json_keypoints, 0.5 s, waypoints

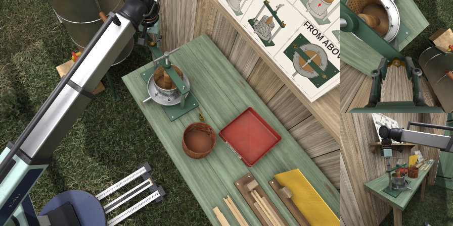R 857 341 227, 0 0 -100, -73 69 0, 40. Base. Camera 617 -218 1003, 17 32 -93, 86 -52 -2
{"arm": {"points": [856.7, 341.4, 346.8, 878.6, 321.1, 226.8, 835.2, 361.9, 226.8]}, "base": [0.0, 0.0, 0.000]}

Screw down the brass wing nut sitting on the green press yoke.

{"arm": {"points": [856.8, 341.4, 346.7, 865.5, 317.3, 226.7, 848.6, 365.6, 226.6]}, "base": [0.1, 0.0, 0.000]}
